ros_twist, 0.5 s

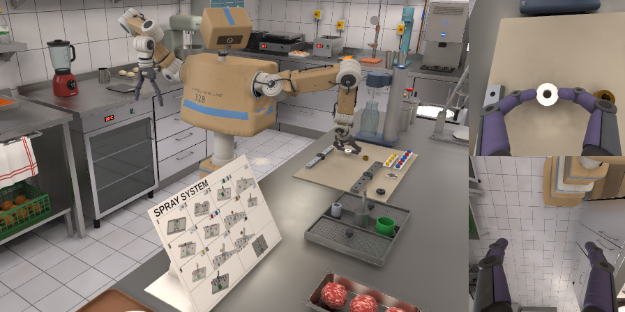R 287 -192 289, 0 0 -100, 0 100 0, 126, tips 0 -74 146, 0 74 147. L -305 513 21, -64 1 -76, 1 100 0, 30, tips 0 24 130, 0 -22 131. Base. Camera 1484 1073 774, -76 -52 -40, -57 82 1

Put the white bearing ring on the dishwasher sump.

right_twist: {linear: {x: -0.001, y: -0.001, z: 0.000}, angular: {x: 0.00, y: 0.00, z: 0.00}}
right_gripper: {position: 0.126}
right_thumb: {thumb_x: 0.000, thumb_y: 0.000, thumb_z: 0.000}
right_index: {index_x: 0.000, index_y: 0.000, index_z: 0.000}
left_twist: {linear: {x: 0.063, y: 0.069, z: 0.210}, angular: {x: 0.00, y: 0.00, z: 0.00}}
left_gripper: {position: 0.015}
left_thumb: {thumb_x: 0.000, thumb_y: -0.002, thumb_z: -0.001}
left_index: {index_x: 0.000, index_y: 0.000, index_z: 0.000}
cmd_vel: {linear: {x: 0.000, y: 0.000}, angular: {z: 0.000}}
